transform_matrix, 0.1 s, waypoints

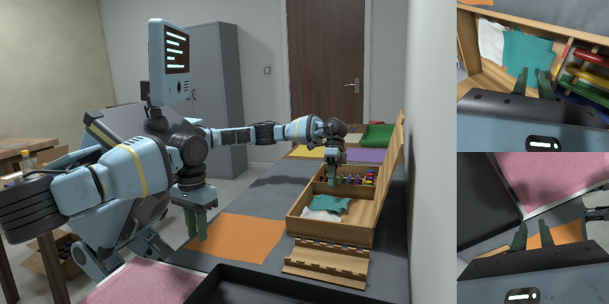R 425 -239 131, -1 0 -100, -97 24 1, 24. L 644 306 70, 0 -49 -87, 2 87 -49, 21. Base. Camera 821 -790 495, -45 86 -25, 89 45 -9
right matrix: -0.236 -0.972 -0.012 0.425 -0.972 0.236 -0.003 -0.239 0.006 0.011 -1.000 0.131; gripper: 0.024
left matrix: -1.000 0.020 -0.005 0.644 0.019 0.873 -0.488 0.306 -0.005 -0.488 -0.873 0.070; gripper: 0.021
base: 0.000 0.000 0.000

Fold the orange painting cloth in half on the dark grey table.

right matrix: -0.236 -0.972 -0.015 0.425 -0.972 0.236 -0.004 -0.239 0.007 0.014 -1.000 0.131
left matrix: -1.000 0.019 -0.005 0.641 0.019 0.873 -0.488 0.311 -0.005 -0.488 -0.873 0.090
